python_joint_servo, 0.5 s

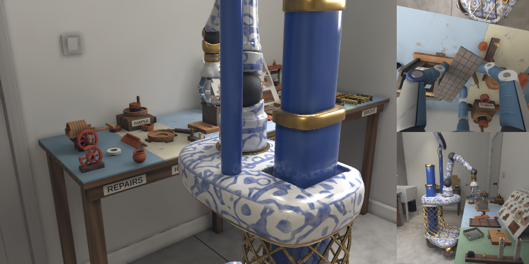R joints 51 13 28 118 -7 48 -88, 408 -160 146, 4 0 -100, 36 93 2, 58, tips 0 -37 147, 31 19 147, -31 19 146. Torso joints 435. Base. Camera -684 704 442, 77 -56 -29, -60 -80 -3
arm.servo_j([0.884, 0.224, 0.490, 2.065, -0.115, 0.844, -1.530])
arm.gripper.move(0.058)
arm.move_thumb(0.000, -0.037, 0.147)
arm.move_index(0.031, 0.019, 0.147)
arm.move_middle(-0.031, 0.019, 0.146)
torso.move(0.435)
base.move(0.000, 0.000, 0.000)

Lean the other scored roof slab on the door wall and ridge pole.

arm.servo_j([0.920, 0.183, 0.436, 2.109, 0.009, 0.706, -1.347])
arm.gripper.move(0.043)
arm.move_thumb(0.000, -0.021, 0.143)
arm.move_index(0.021, 0.006, 0.143)
arm.move_middle(-0.022, 0.009, 0.143)
